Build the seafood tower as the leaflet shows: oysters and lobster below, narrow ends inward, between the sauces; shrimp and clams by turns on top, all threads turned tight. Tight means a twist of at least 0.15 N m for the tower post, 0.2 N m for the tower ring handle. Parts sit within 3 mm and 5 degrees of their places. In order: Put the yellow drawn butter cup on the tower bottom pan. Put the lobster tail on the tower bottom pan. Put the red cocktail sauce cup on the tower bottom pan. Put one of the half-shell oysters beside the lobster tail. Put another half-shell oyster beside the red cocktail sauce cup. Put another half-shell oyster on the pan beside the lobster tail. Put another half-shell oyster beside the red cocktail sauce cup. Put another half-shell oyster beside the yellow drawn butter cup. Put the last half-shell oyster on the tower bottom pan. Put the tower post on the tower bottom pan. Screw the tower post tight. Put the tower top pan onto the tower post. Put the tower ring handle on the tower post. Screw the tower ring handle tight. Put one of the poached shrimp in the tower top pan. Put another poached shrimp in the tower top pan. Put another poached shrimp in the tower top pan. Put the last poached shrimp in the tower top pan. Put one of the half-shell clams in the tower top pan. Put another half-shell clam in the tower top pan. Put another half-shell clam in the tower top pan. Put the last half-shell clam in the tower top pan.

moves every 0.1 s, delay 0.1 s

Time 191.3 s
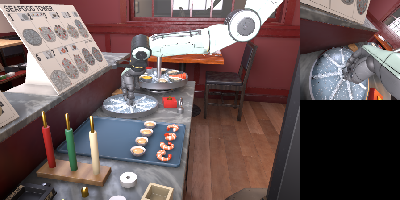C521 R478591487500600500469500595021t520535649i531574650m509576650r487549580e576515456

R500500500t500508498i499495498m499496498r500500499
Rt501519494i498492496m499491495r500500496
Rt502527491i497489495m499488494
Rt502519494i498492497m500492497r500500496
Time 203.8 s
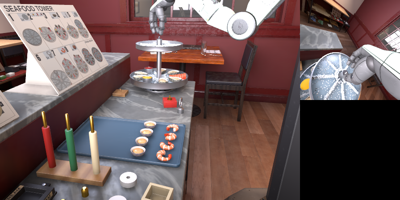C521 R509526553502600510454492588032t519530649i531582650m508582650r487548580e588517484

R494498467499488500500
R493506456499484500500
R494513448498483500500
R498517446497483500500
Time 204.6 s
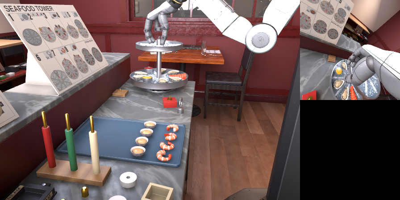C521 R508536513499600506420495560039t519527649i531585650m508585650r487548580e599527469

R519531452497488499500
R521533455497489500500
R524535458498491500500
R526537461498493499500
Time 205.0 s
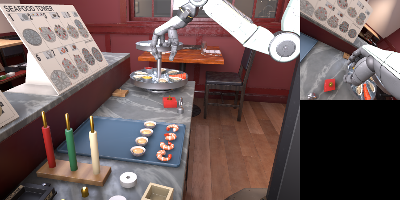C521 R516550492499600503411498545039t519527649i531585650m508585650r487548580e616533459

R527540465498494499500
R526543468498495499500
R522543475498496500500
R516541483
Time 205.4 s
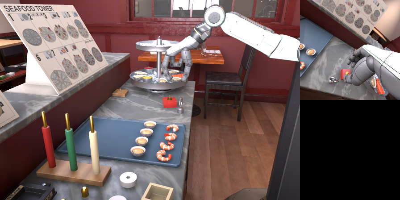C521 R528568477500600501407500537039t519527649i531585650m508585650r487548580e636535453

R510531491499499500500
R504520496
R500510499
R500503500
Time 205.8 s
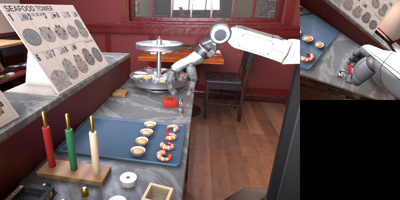C521 R531580473500600500406500535039t519527649i531585650m508585650r487548580e645535451

hold
hold
hold
R500506500
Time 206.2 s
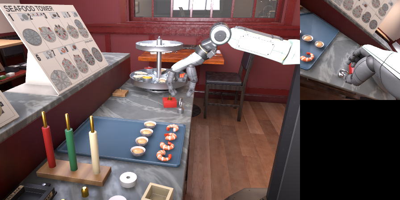C521 R531580473500600500406500535039t519527649i531585650m508585650r487548580e645535451

R500512501
R500520501
R500524500
R501524500
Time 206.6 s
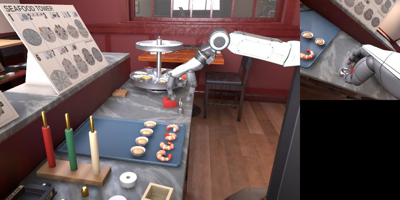C521 R531587474500600500406500535039t519527649i531585650m508585650r487548580e645535451

R500520500
R500516500
R500512500
R501508500
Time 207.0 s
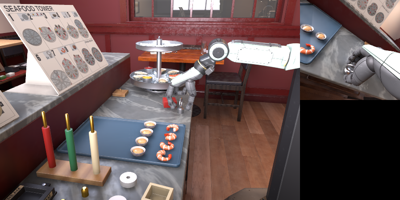C521 R531595474500600500406500535039t519527649i531585650m508585650r487548580e646534451

R500505500
hold
hold
Rt501504500i500498500m500499500
Rt501507500i500495500m500495500
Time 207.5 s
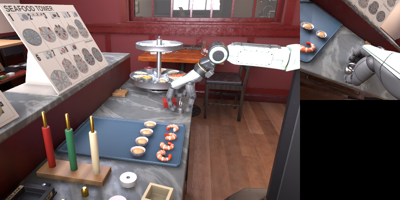C521 R531597474500600500406500535039t519527649i531585650m508585650r487548580e646534451

hold
Rt500505500i500495500m500495500
Rt500505500i500495500m500495500
Ri500495500m500495500
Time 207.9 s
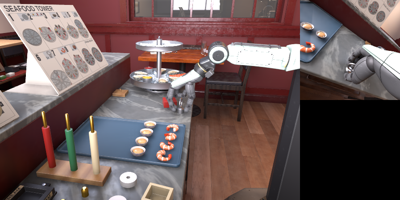C521 R531597474500600500406500535028t520533649i531580650m508580650r487548580e646534451

Rt500499500i500495500m500495500
Ri500495500m501500500
Rt500508498i500498499m500498499r500500499
Rt501516496i499497499m500496498r500500497
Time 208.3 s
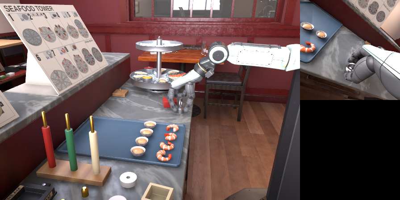C521 R531597474500600500406500535022t520534649i531575650m508576650r487548580e646534451

Rt501516496r500500496
Rt501513497i499495499m500494498
Ri499494498r500500497
Rr500500497
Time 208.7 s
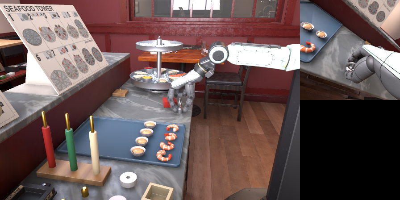C521 R531597474500600500406500535019t520538648i530576650m508577650r487549576e646534451

Rr500500497
R500499500r500501497
R500492500r500501497
R500482501
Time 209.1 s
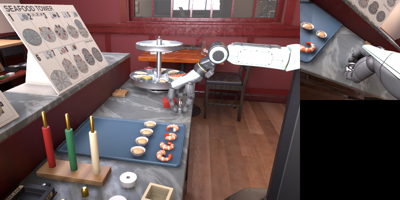C521 R531597474500600500406500535019t520538649i530575650m508576650r487549572e646534451

R497468503500498500500r500501497
R494456506500496499500t501513496m499493497
R488448512500495499500t502515496i499493498m499492497
R483445519500494500500t502516495r499502499
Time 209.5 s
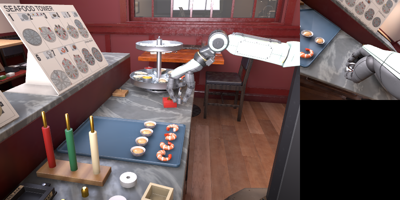C521 R530584475500600500405500533019t520538649i530575650m508576650r487550569e644535451

R478447525500493500500t502517495i499492498m500491497
R476450530500494500500
R475454536500494500500
R475457539500494499500
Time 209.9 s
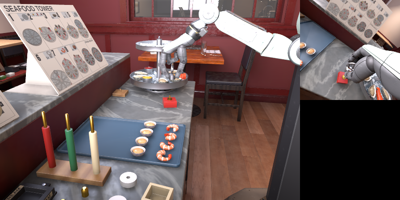C521 R521561485500600500403500524018t520538649i531575650m508576650r486552568e628535456

R477461543500494499500
R480463546500494500500
R483466549500494500500
R486469552500494500500
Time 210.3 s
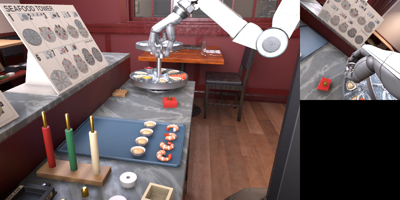C521 R511544504500600500401500514018t520538649i531575650m508576650r486552568e607529469

R491472554500495500500
R495474556501495501500
R500478558501494501500
R505482558500494500500
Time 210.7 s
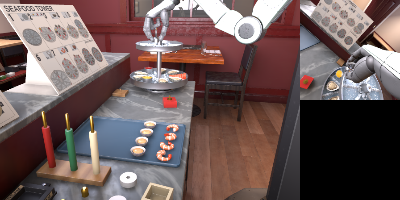C521 R507531528500600500400500505018t520538649i531575650m508576650r486552568e594520486

R508487552500495500500
R509492544501496500500
R507499529501497500500
R504503515
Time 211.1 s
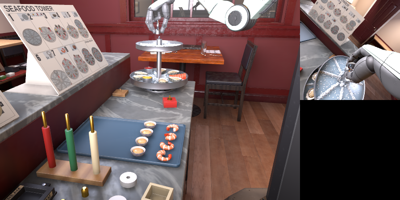C521 R510526551501600500400501497018t520538649i531575650m508576650r486552568e591510502

R502503505
hold
hold
hold
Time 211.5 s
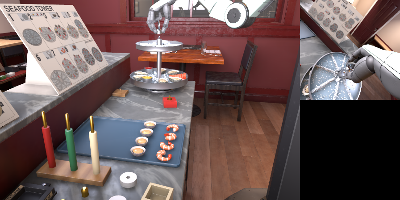C521 R511526555500600500400500495018t520538649i531575650m508576650r486552568e591509504

hold
R501502500
R501504500500499501500
R501506499
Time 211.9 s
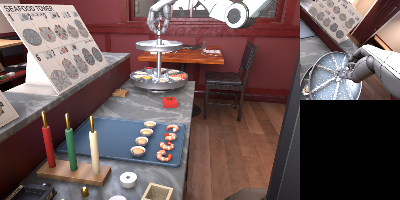C521 R511527555500600500400500495018t520538649i531575650m508576650r486552568e591509504

R501507499
R501506499
R501504500
hold
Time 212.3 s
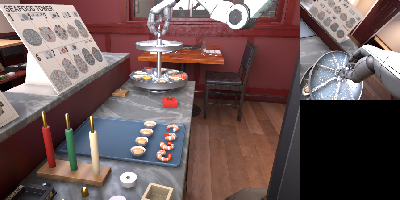C521 R511529555499600500400499495018t520538649i531575650m508576650r486552568e592510503

R500504500
hold
hold
R500502499
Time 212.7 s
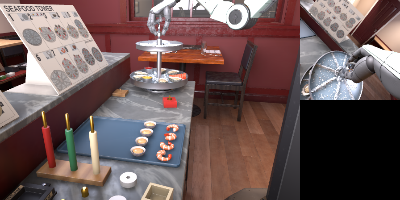C521 R511529555499600500400499495018t520538649i531575650m508576650r486552568e592510503

R500500499
R500497500
R500494500
R501493500
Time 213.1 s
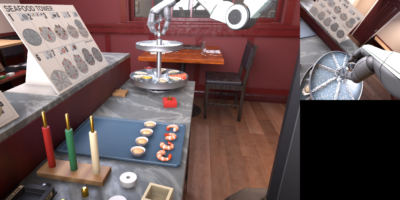C521 R511528555500600500400500495018t520538649i531575650m508576650r486552568e592510503

R501494499
R500496500
hold
hold
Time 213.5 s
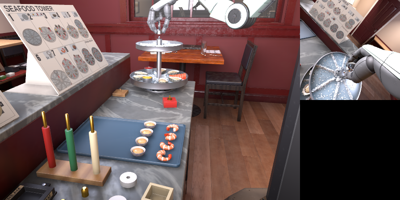C521 R511526555500600500400500495018t520538649i531575650m508576650r486552568e592509504

hold
hold
R501501499
R500504499
R500507500
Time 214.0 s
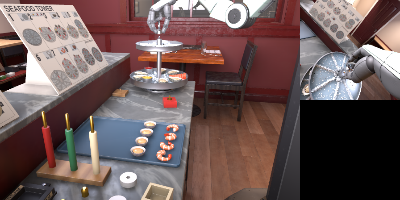C521 R512527555500600500400500495018t520538649i531575650m508576650r486552568e592509504

R500508500
R500506500
R500504500
hold
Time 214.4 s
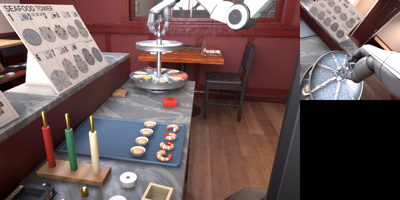C521 R511529555499600500400499495018t520538649i531575650m508576650r486552568e592510503

hold
R500502500
R500500500
R500497500
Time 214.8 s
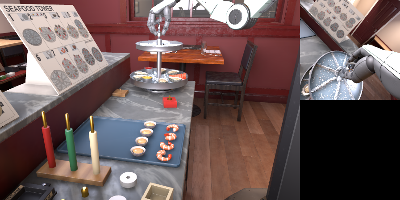C521 R511529555499600500400499495018t520538649i531575650m508576650r486552568e592510503

R500494500
R500493500
R500494499
hold
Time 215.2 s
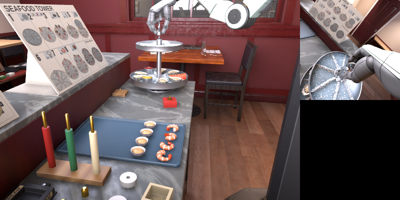C521 R511527555500600500400500495018t520538649i531575650m508576650r486552568e592509504

hold
hold
R501499500
R501499500
hold
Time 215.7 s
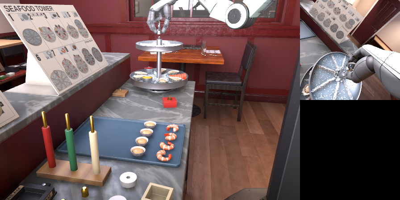C521 R511526555500600500400500495018t520538649i531575650m508576650r486552568e592509504

hold
R500501500
R501504499
R502506499
R502507499
